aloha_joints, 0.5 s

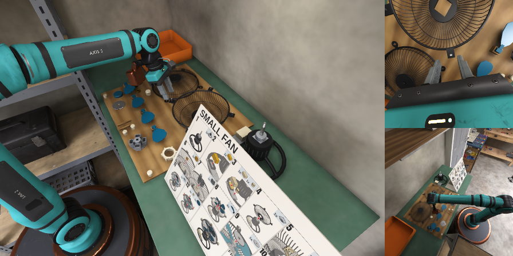R joints -18 -3 106 -15 72 -107, 631 131 92, 17 -21 -96, -77 -63 0, 40. Base. Camera 385 -523 637, 31 59 -74, 86 -51 -5
[-0.322, -0.053, 1.846, -0.267, 1.259, -1.862, 0.37, 0.000, 0.000, 0.000]

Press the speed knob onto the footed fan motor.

[-0.529, -0.068, 1.873, -0.210, 1.158, -2.258, 0.37, 0.000, 0.000, 0.000]
